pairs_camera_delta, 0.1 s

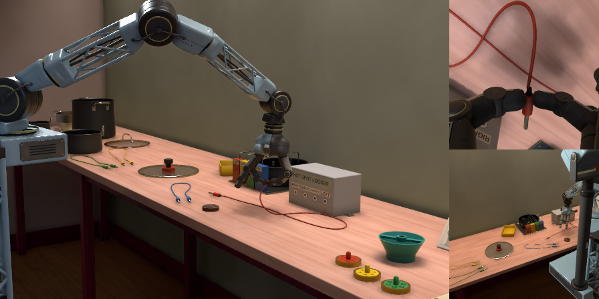R 149 117 2129, -5 98 19, -95 -11 30, 6, tips 0 -10 156, 30 99 175, 0 20 159, -30 99 175. Camera 559, 0 -99 -17

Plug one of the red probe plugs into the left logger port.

position x=+28 y=+9 z=-44 rotation rx=-0.6 ry=+13.3 rz=+1.8 grip=-6 thumb thumb_x=+0 thumb_y=+7 thumb_z=-3 index index_x=+0 index_y=+0 index_z=+0 middle middle_x=+0 middle_y=-13 middle_z=-6 ring ring_x=+0 ring_y=+0 ring_z=+0
